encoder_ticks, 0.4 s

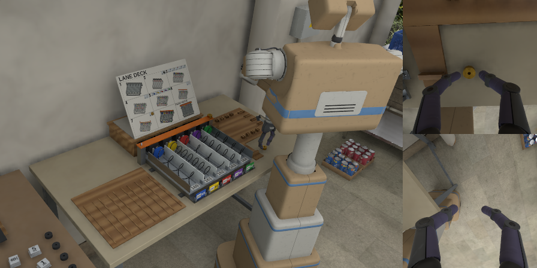R joints 48 11 38 47 -85 -111 141, 462 -406 183, 0 0 -100, 1 -100 0, 45, tips 0 -31 145, 0 31 146. L joints 63 -12 -123 61 -55 -11 -73, 295 35 22, 0 0 -100, 50 -87 0, 35, tips 0 26 146, 0 -26 146. Torso joints 719. Base. Camera -1148 823 1105, 80 -24 -55, -23 -97 9
2597,2169,2479,2581,1076,783,3651,45,0,-31,145,0,31,146,2765,1910,654,2737,1424,1920,1213,35,0,26,146,0,-26,146,719,0,0,2048

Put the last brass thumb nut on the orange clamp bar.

2599,2167,2485,2581,1073,776,3652,45,0,-31,145,0,31,146,2728,1912,681,2691,1422,1899,1161,10,0,17,146,0,-19,146,718,0,0,2048
